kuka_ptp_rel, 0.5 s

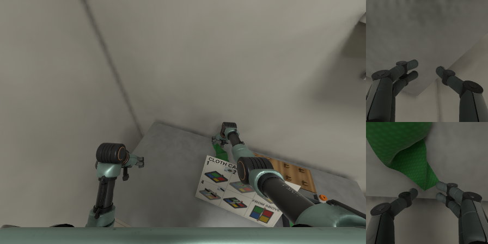R joints 37 3 36 5 -64 -82, 621 -267 856, 16 2 -99, 19 98 5, 32, tips 0 -25 145, 12 24 147, -12 24 147. L joints -10 5 131 5 -109 -76, 382 249 1032, 21 0 -98, -17 98 -4, 32, tips 0 25 145, 12 -24 146, -12 -24 147. Torso joints 896. Base. Head 0 49. Camera 132 0 1655, 66 0 -75, 0 -100 0

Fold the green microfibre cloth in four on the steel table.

R: PTP_REL {A1 -0.24, A2 0.23, A3 -3.41, A4 0.98, A5 5.44, A6 0.24}
L: PTP_REL {A1 0.02, A2 -0.07, A3 -0.02, A4 -0.07, A5 -0.01, A6 -0.05}
L: GRIP(32.0)
